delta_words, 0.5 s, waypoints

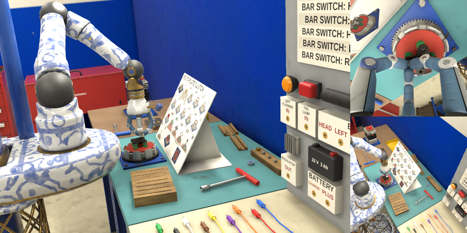R -166 473 1402, 2 100 -1, -84 1 -53, 5, tips 0 -10 133, 9 5 132, -9 5 132. Base. Camera 1355, -2 28 96, 100 9 0

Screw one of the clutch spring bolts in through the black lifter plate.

R up 1 tipaway 0 open 9t500495500i503502500m497502500 B500500500
